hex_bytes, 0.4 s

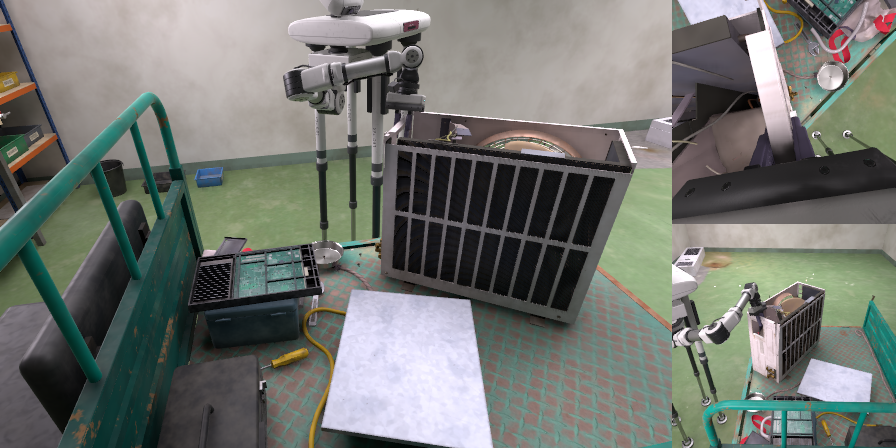R 188 412 1194, -13 95 -28, -90 0 43, 21. Camera 891, -2 52 85, 100 4 0

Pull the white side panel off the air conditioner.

7FE7E7807800800800FF3
